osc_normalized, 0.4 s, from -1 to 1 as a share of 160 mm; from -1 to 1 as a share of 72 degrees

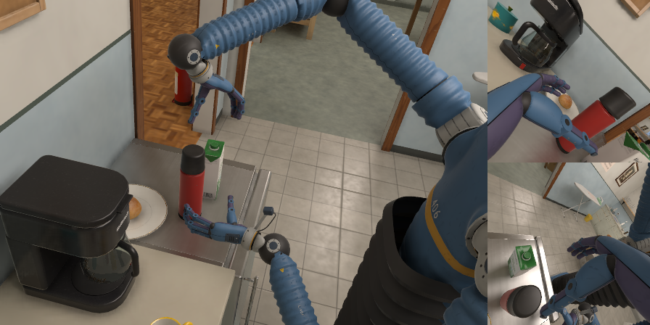R 702 -204 321, -1 0 -100, -75 -66 0, 116, tips 15 -27 139, 24 111 143, 6 111 142, -11 112 137. L 659 -75 105, 64 -76 0, -76 -64 0, 116, tips 15 27 139, 23 -111 142, 6 -111 142, -11 -112 137. Camera 464 827 958, 10 -80 -60, -97 -21 12

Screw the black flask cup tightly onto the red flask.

done
